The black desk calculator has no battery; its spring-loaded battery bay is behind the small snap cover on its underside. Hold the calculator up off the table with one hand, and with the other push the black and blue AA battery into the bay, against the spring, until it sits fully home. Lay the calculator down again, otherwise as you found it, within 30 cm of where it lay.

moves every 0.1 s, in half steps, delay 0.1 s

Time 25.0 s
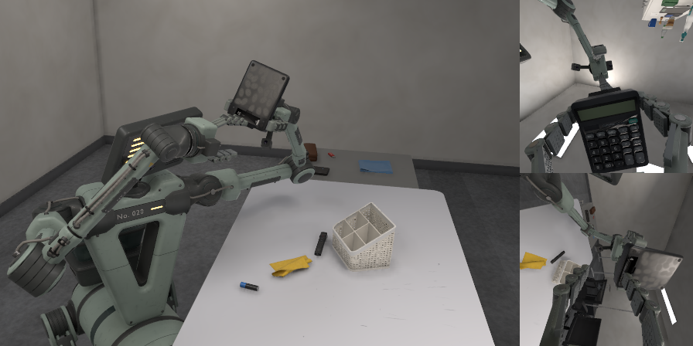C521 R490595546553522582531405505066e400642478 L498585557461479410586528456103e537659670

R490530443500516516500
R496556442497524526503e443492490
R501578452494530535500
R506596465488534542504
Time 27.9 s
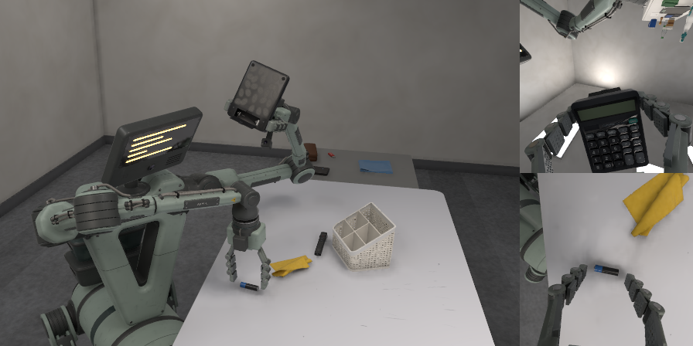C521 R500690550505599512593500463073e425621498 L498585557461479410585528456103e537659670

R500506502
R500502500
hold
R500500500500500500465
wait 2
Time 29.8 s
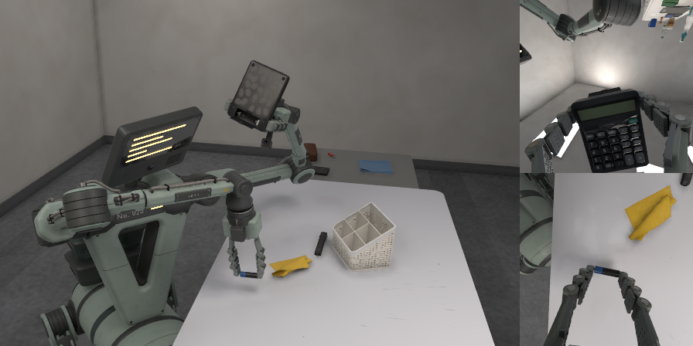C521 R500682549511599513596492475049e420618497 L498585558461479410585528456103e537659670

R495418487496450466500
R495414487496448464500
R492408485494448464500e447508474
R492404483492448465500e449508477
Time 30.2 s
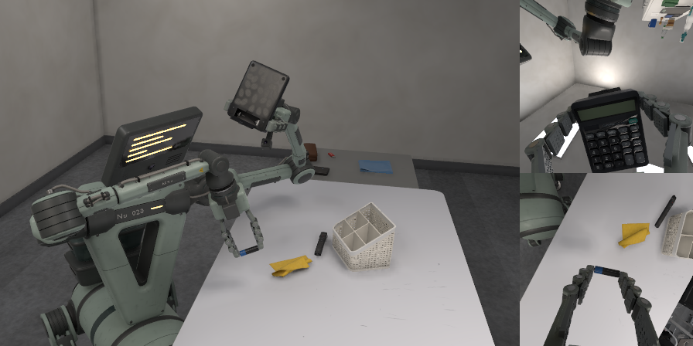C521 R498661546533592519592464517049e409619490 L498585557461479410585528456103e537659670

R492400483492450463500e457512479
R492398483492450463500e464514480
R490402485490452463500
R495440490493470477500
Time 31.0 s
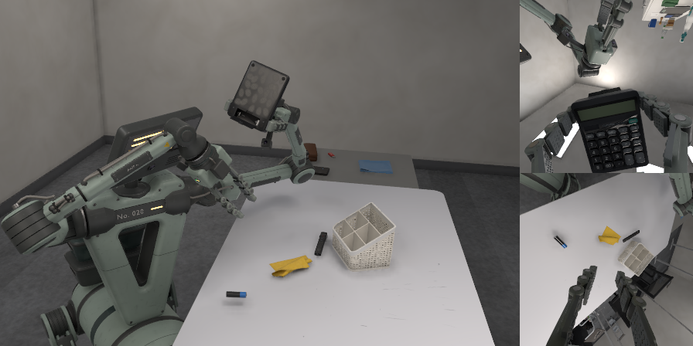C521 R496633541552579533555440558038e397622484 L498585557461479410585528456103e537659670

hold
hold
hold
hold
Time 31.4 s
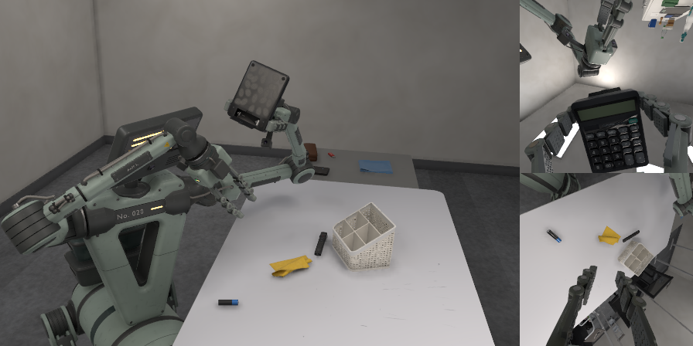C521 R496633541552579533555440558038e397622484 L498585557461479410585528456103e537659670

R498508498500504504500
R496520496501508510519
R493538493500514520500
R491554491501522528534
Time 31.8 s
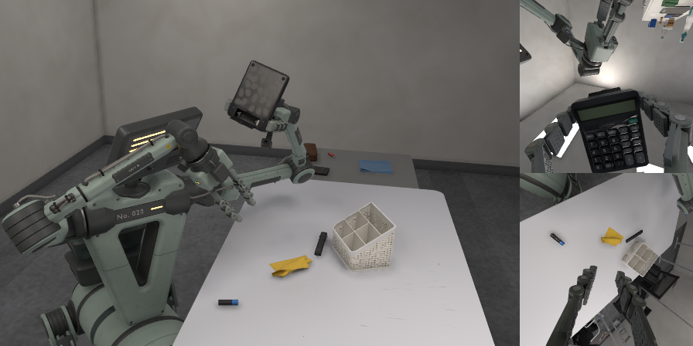C521 R495636540549582531561443555038e397622484 L498585557461479410586528456103e537659670

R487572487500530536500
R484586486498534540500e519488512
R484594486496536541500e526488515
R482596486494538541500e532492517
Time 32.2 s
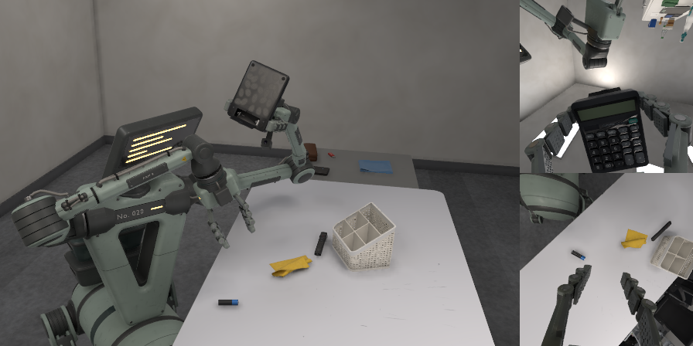C521 R492653537530593521586464537065e401620486 L498585557461479410586528456103e537659670

R485596488492538539500e538496516
R487594489490534535500e540502516
R491582493491528527500e536506512
R493568495494520519500
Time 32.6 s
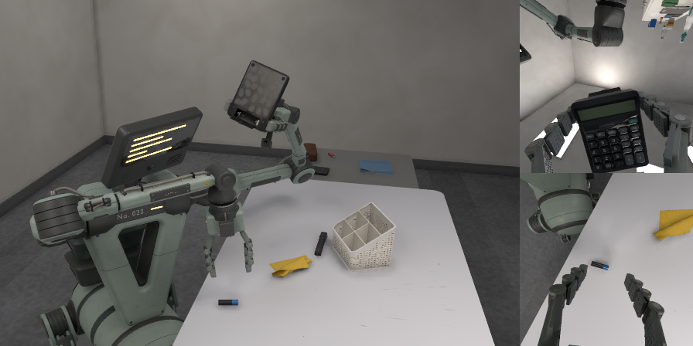C521 R489675535506599509599493513072e409619489 L498586557461479410586528456103e537659670

R496546496495512511500
R498530498496506504500
R500514500
hold
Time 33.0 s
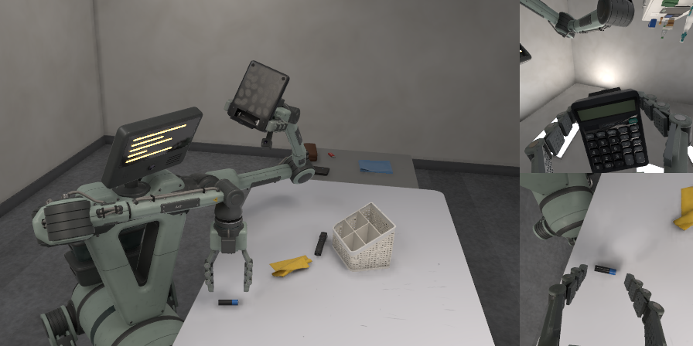C521 R488684534500600506600500505072e413622490 L498585558461479410586528456103e537659670

hold
hold
R500508500
R498516498
R498522498
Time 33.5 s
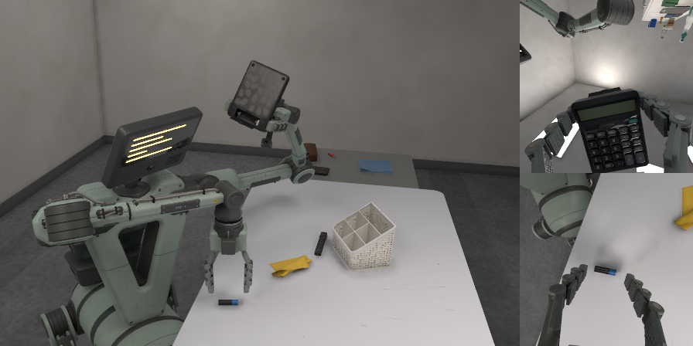C521 R488685534500600506600500505072e413622490 L498585558461479410585528456103e537659670

R500524500
R500520500
R500514500
hold
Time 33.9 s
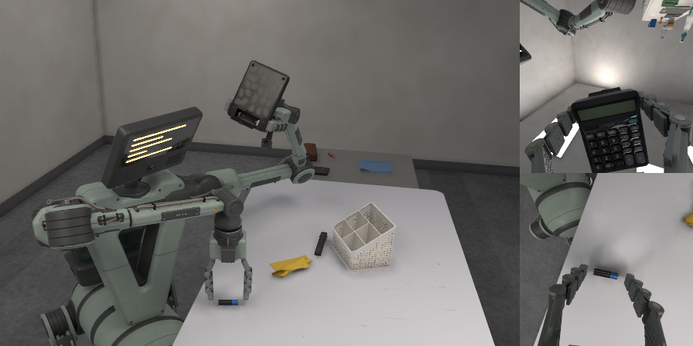C521 R488690534500600506600500505072e414624489 L498585557461479410585528456103e537659670

R500502500
R500500500500500500466
hold
hold
hold
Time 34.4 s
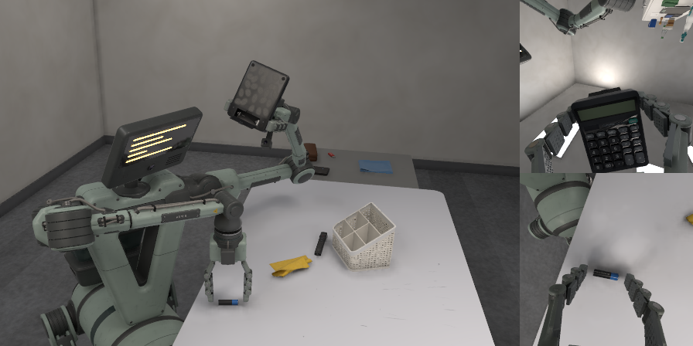C521 R488691534500600506600500505072e414625489 L498585557461479410585528456103e537659670

hold
hold
hold
hold
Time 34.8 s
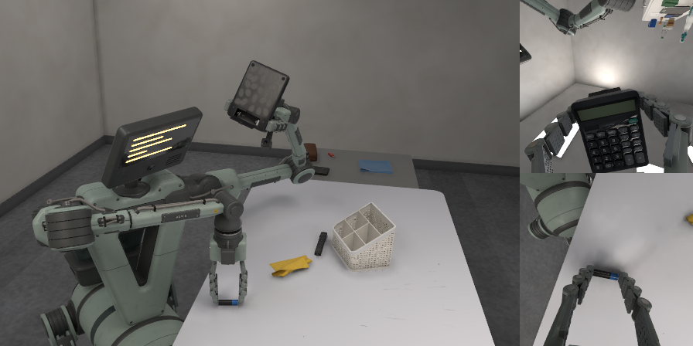C521 R488691534500600506600500505049e414625489 L498585557461479410585528456103e537659670

hold
hold
R500488500
R500472500502502498500
R502448498505508489500e476478499
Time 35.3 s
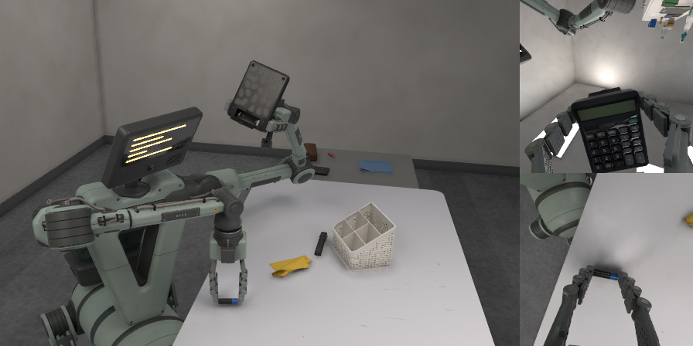C521 R488689534500600506600500505049e414625489 L498585557461479410585528456103e537659670

R506428497508514483500e459472496
R508408497514520476500e445476490
R510394497521526468500e432484483
R512388497526530465500e428490482
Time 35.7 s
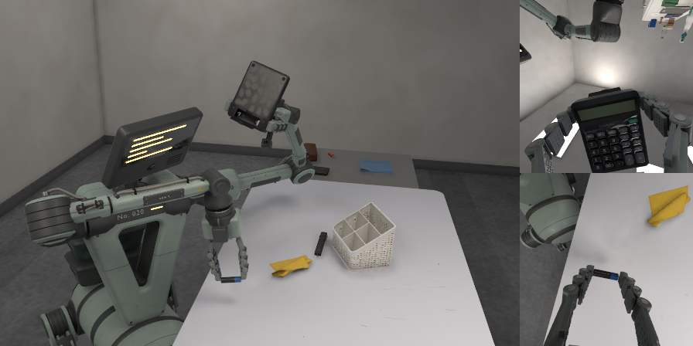C521 R490671533517598513598484491049e405619488 L498585558461479410585528456103e537659670

R514388496531530466500e434498483
R514386496535526470500e444504486
R514386496539524474500e455506489
R514386498540522480500e471504493
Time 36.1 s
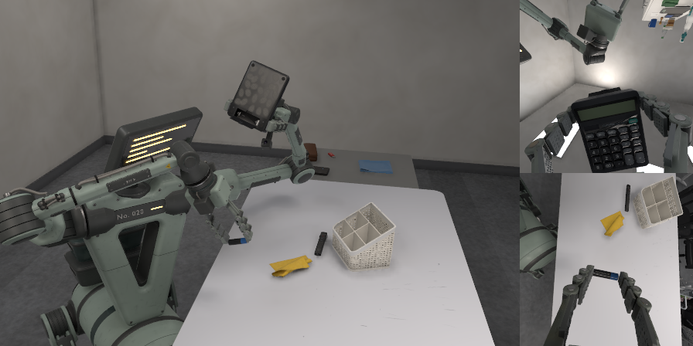C521 R492646533544585530587467464049e391618484 L498585557461479410585528456103e537659670

R514386498542518483500e483504496
R510388503543514489500
R509386505546512495500
R509386511548506501500
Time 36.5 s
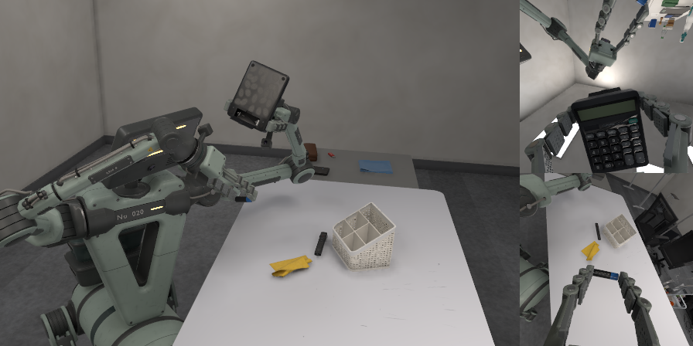C521 R495620533557567548578475443049e387619483 L498585557461479410585528456103e537659670

R506388515549502507500
R500392522548498513500
R495396529544494517500
R493410531536494516500e549486521
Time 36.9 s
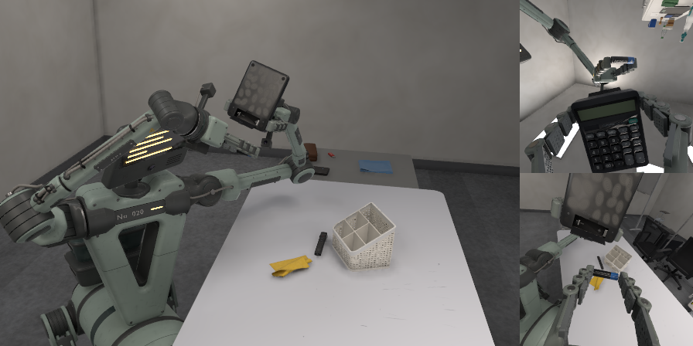C521 R495595536553549569578504438049e394617486 L498585557461479410586528456103e537659670

R493428531526494513500e544492519
R493452525515496508500e536498512
R494472519508498503500
R497488508
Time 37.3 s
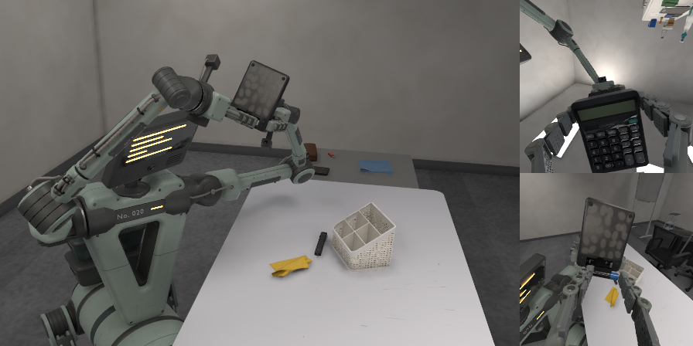C521 R493580542546541578579521442049e404615490 L498585558461479410585528456103e537659670

hold
hold
hold
R503506512
R509512523
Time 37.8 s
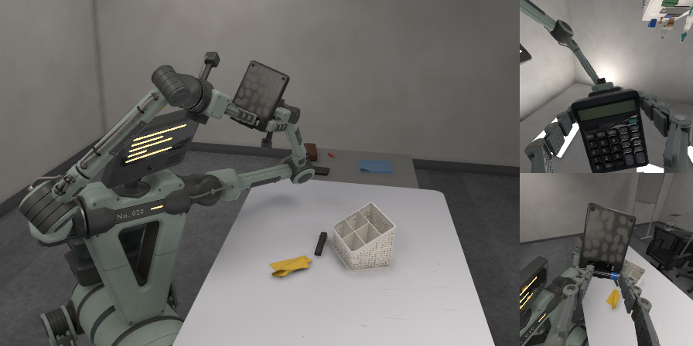C521 R493580543546540579579521443049e404615490 L498585557461479410585528456103e537659670

R511512527
R509510523
R506508517
R505506513
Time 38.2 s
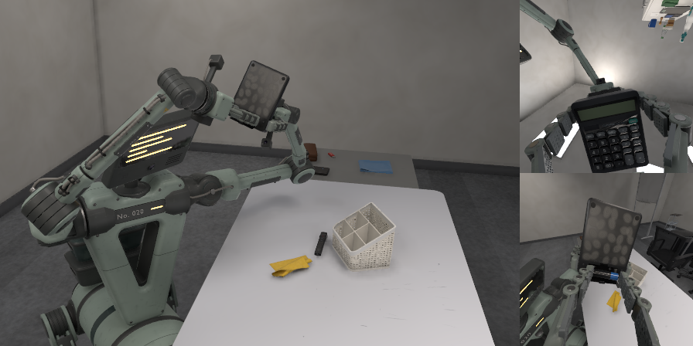C521 R495582548546540579579521443049e405615490 L498585557461479410585528456103e537659670

R505504510
R501502508
R493500507
R487496509502500502500
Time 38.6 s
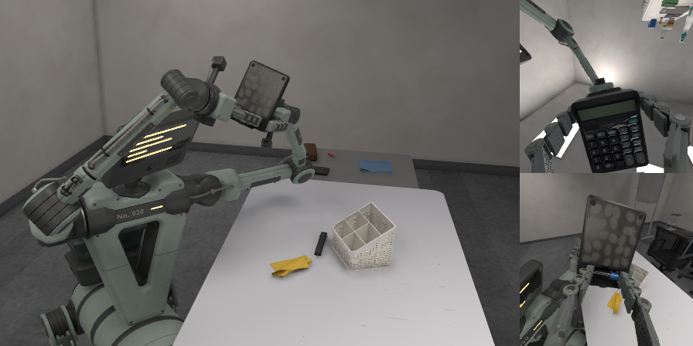C521 R496583551546540579579521443049e406616490 L498585558461479410585528456103e537659670

R481494512502498502500
R479494514502494502500
R486496516504486502500
R496500515508480503500
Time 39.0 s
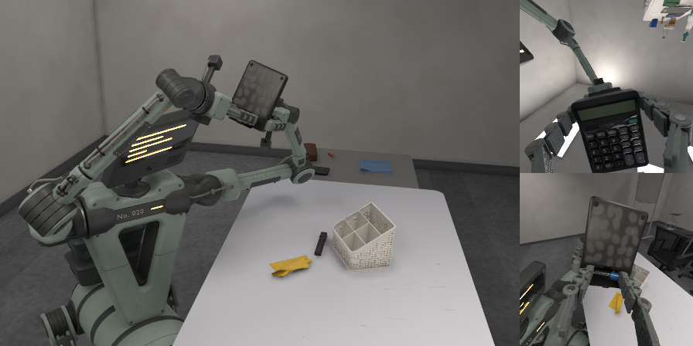C521 R493582552546540579579522443049e404616489 L497585558460479411585528455103e537659670

R504504516509478505500
R504506518509480505500
R504504516e533516506
R505504510e523512506
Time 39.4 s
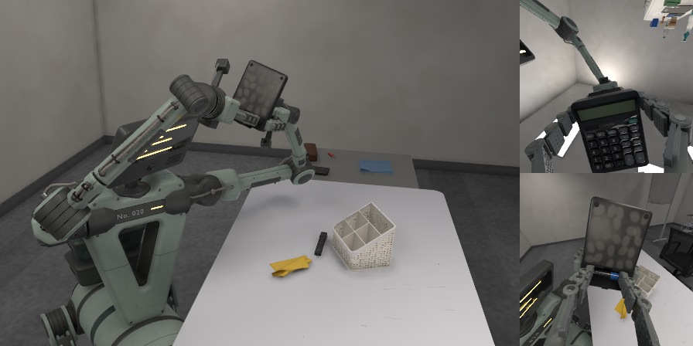C521 R495583553535537586584528454049e411619491 L497585558460479411585527455103e537660670

R504502504500498500500e515506504
R506502499
hold
hold
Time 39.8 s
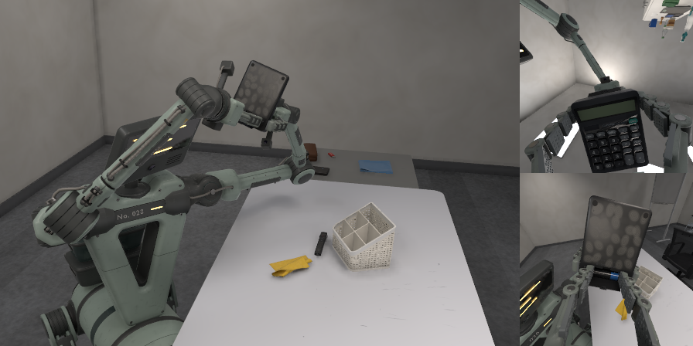C521 R496584552534536587585528455049e414620492 L498585558461479410585528456103e537660670

hold
R500500504500500500510
R500500504500500500509
hold
R500502502
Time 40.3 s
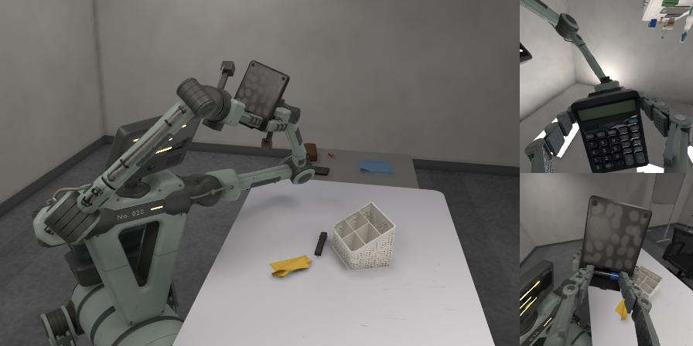C521 R496584552534536587585528455049e414620492 L498585558461479410585528456103e537660670

hold
hold
hold
hold
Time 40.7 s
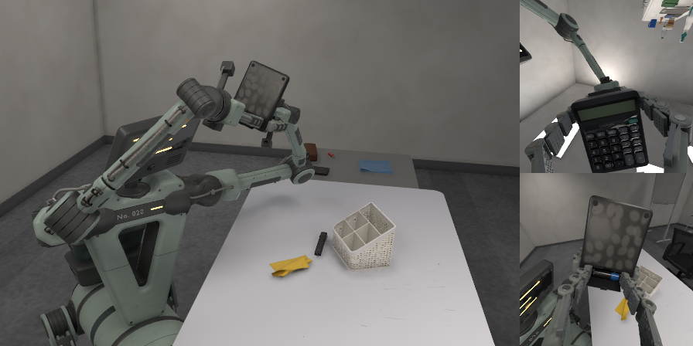C521 R496584552534536587585528455058e414620492 L498586558461479410585528456103e537659670

hold
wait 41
R500498496
R495494487
R492492483506502497460
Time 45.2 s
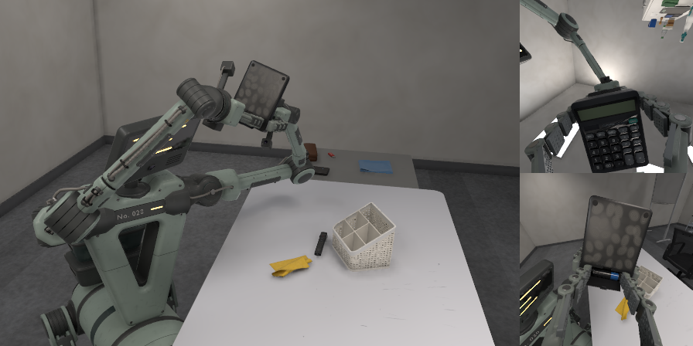C521 R496584552534536587585528455058e414620492 L498585558461479410585528456103e537659670

R494496485519506490460
R497502490527508485460
R497504494531510485500
R498502498523508487500
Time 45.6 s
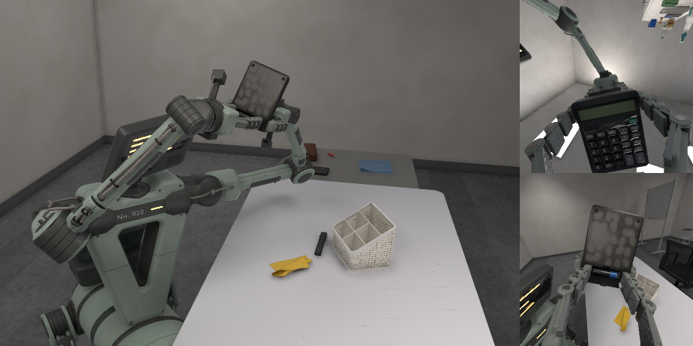C521 R495583549540520589585528455057e411628486 L498585557461479410585528456103e537659670

R498502498509502493461
hold
hold
R500500500500500502482
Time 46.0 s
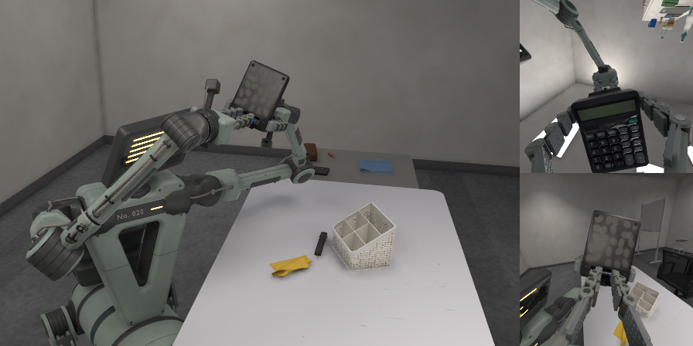C521 R495583549543512590585527456018e408635482 L498585557461479410585528456103e537659670

hold
R500500500500500500500
hold
R503500506
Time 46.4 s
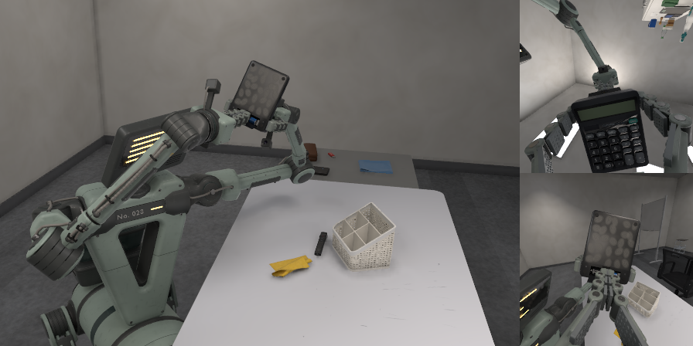C521 R495583549543512590585528456000e408635482 L498585557461479410585528456103e537659670

R507502513
R508506519
R506506517
R506506515
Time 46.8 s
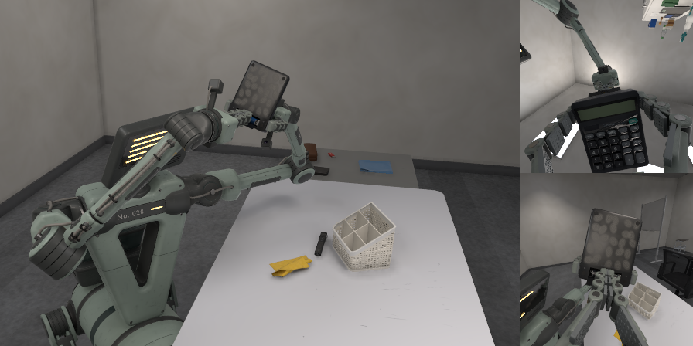C521 R496584551543512590585528455000e409635483 L498585558461479410585528456103e537659670

R508508519
R508506521
R508506519
R506506517
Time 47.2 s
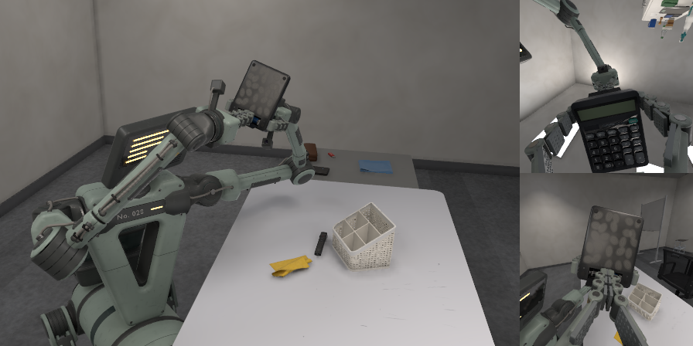C521 R497585553543512589585528455000e410635483 L499585558461479410586528456104e537660670

hold
hold
R496500496
R488494479498498502500e488490497
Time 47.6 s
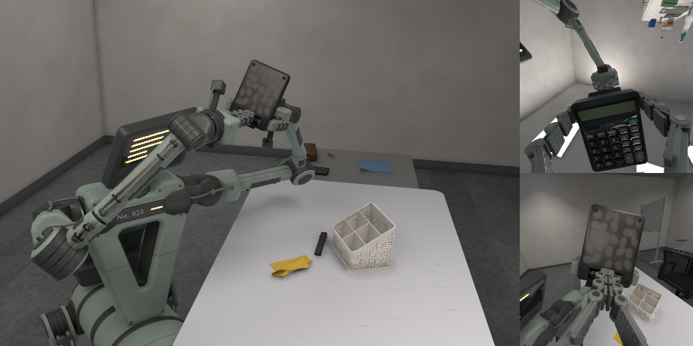C521 R497585554543511589585528455000e410635483 L499585558461479410586528456104e537660670

R477490458492496505500
R475496452485496508500
R476516466477494511500
R480534484471490515500
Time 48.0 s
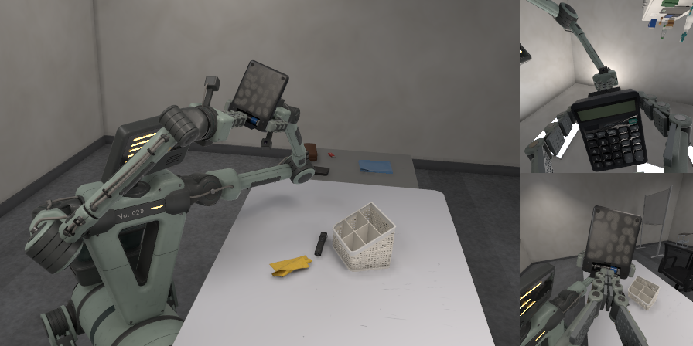C521 R493584546541518590585528456000e407632483 L498585557461479410586528456103e537659670

R488536503471490515500
R500528514475492513500
R508506519483494510500
R514484521490498505500
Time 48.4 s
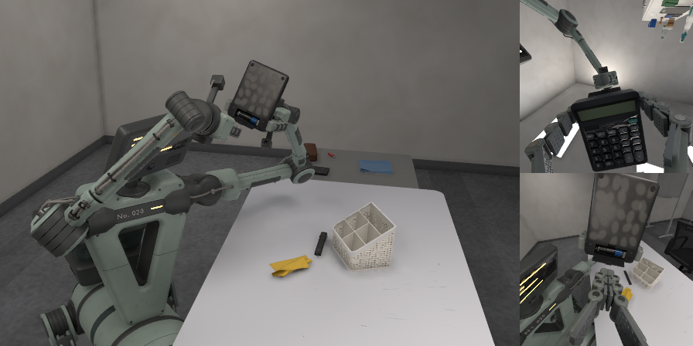C521 R491591546531541586585528456000e410625487 L498585557461479410585528456103e537659670

R518474518
R518472514
R516480514
R514488519
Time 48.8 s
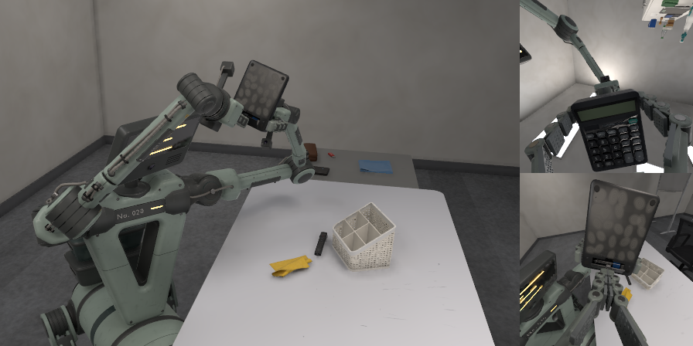C521 R494585550530544585585528455000e415618493 L498585557461479410586528456103e537659670

R512498521
R508504521
R509508523
R509508525
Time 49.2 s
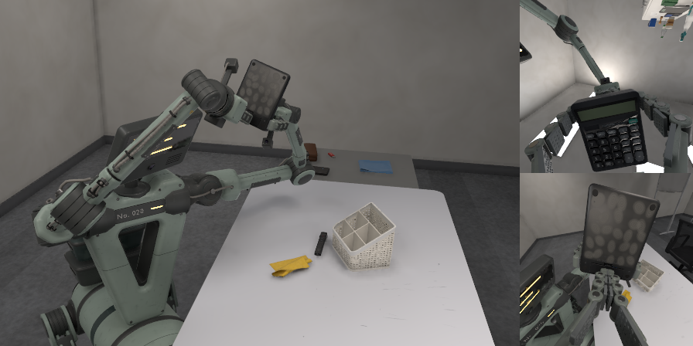C521 R496585553530544584585528455000e417617495 L499585558461479410586528456104e537660669

hold
R503502510
R493494487
R484486464
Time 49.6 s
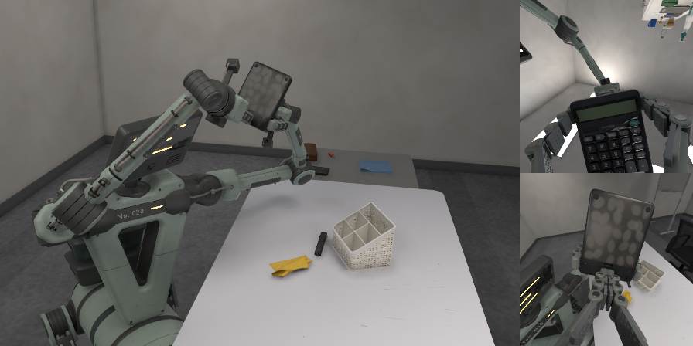C521 R496585554530545584585528455000e417617495 L499585558461479410585528456103e538660669

R478482448e484490498
R479486454
R487492473
hold
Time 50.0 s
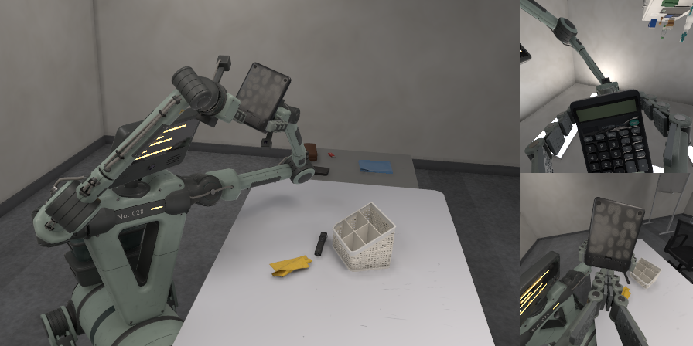C521 R492582544530544585585528455000e415616494 L498585557461479410585528456103e537659670

hold
hold
R501506492500500500540 L506508495503500492500
R500512484500500500540 L511518491506498481500
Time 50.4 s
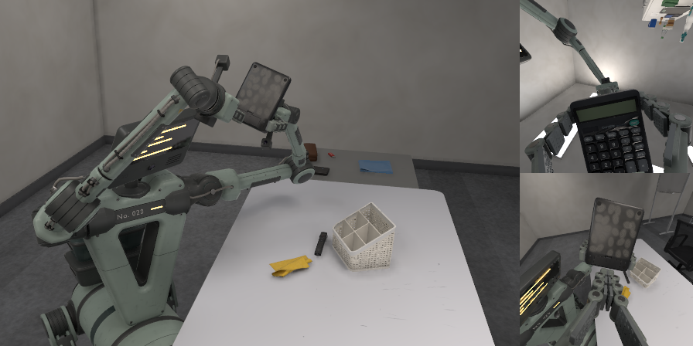C521 R492582544530544585585528455000e414616494 L498586557461480410586527456103e537659670

R499520470500500500540 L522532483513498468500
R498526462500500500540 L532546478517498456500
R499530458500500500540 L540556478520498447500
R500528460500500500540 L546562479522500445500
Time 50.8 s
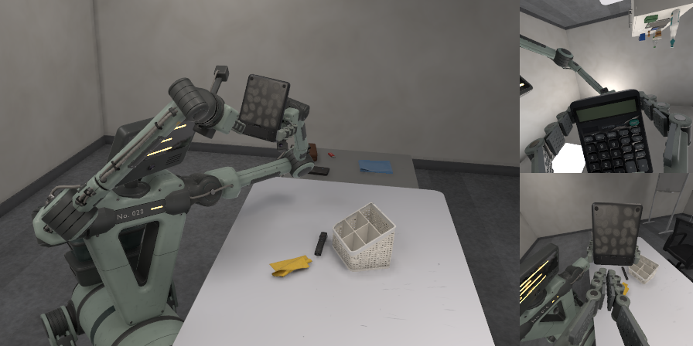C521 R492587537530544585585528455008e413619492 L504594554459501409591507459103e537654671

R500522468500500500540 L550564480524502445500
R500514478500500500540 L552568482526504445500
R499506490500500500540 L555570486526508445500
R500502498498500500540 L557570488526510447500
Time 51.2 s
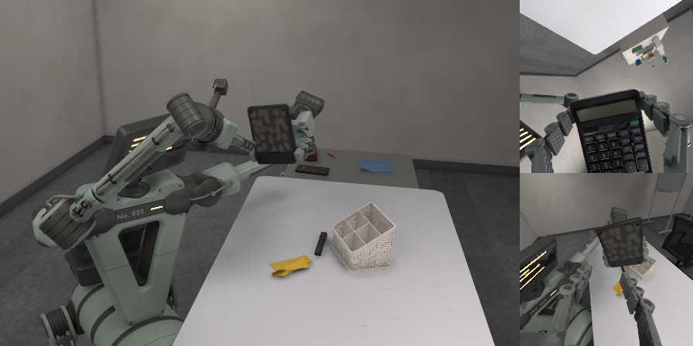C521 R492591531530544585585528456055e413622489 L514607550463531413587480456103e534641670

R500500500498500500540 L559572490526512447500
R500500502500500500532 L559574490526514447500
R500500500 L561576491527516449500
L564578493529518451500
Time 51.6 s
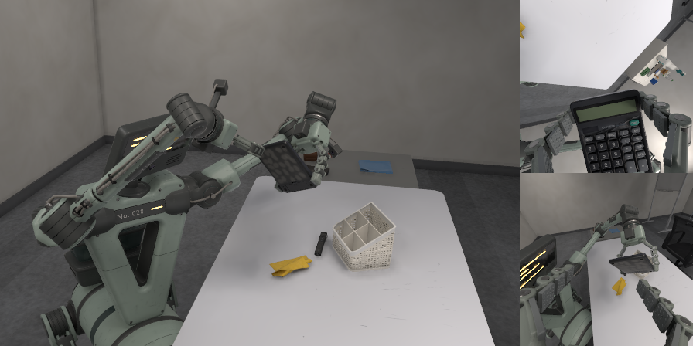C521 R492591530530544585585528455115e413622490 L529626548475565428566456438103e533629666

L564580495529520451500
L564580497529522453500
L564580499531524454500
L562580499531526456500
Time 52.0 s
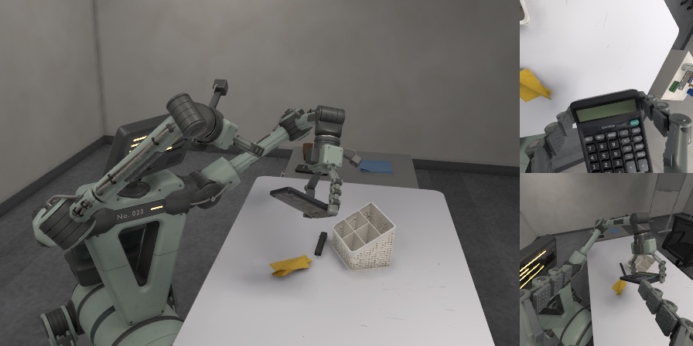C521 R492591530530544585585528455116e413622490 L544644547492585448536454419103e533620659

L560580499531528456500
L558580500532528458500
L554578500532530462500
L552578500534532464500
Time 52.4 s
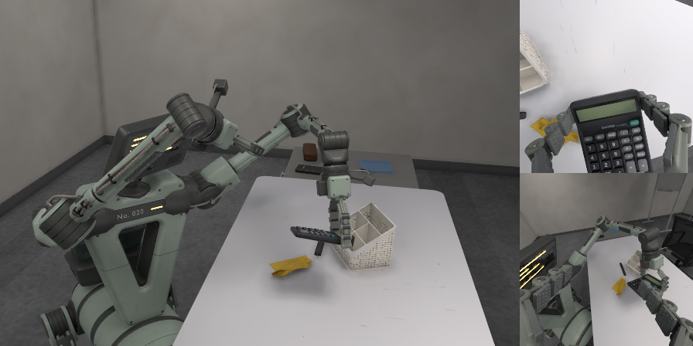C521 R492591530530544585585528455116e413622490 L557662547513595472503471404103e533613649

L549580503533530466500
L542582501527526473500
L534584502518518482500
L524582501509510491500
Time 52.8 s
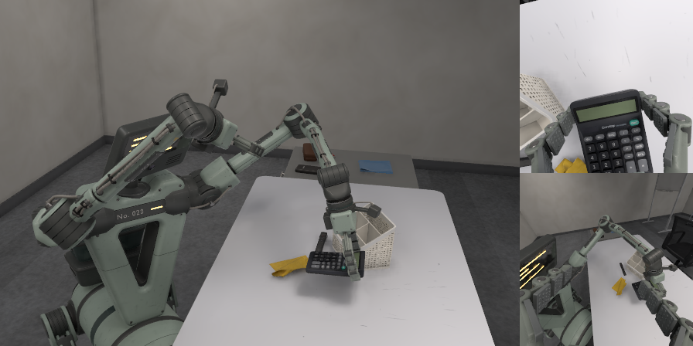C521 R492591530530544585585528455116e413622490 L568681547530595490478497402103e534610638

L514566500504504496500
L506546499
L500530500
L498518500
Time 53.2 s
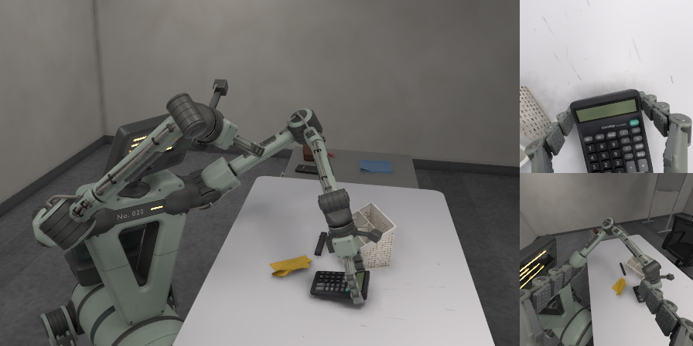C521 R492591530530544585585528455116e413622490 L571693548533594492475501403103e537613633

L498508500
L500506500
hold
hold
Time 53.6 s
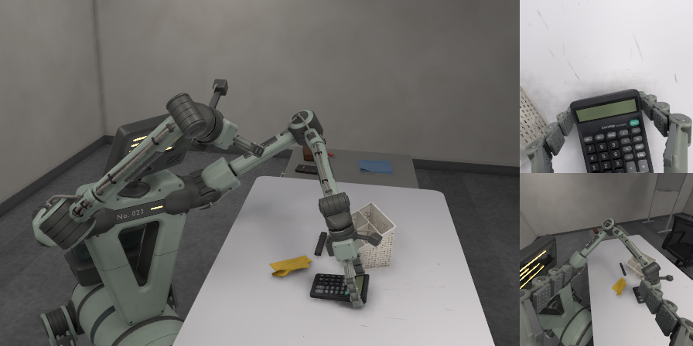C521 R492591530530544585585528455116e413622489 L571696548532594492475500403103e538614633

R500500500 L500502500500500500513
hold
hold
hold
hold
